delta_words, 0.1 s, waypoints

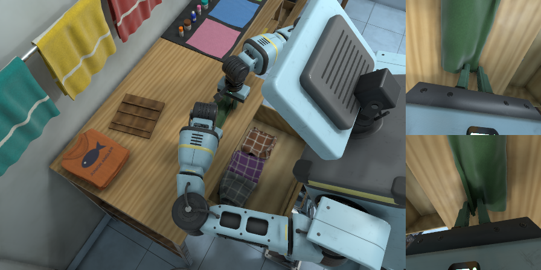R 98 994 679, 1 100 0, -86 1 51, 18. L -7 994 503, 0 100 1, 86 0 -51, 18. Base. Camera 1811, -1 88 48, 100 2 0

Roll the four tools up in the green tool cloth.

R right 9 near 6 tipaway 0 L right 9 down 1 near 5 tipaway 0 close 1 B500500500
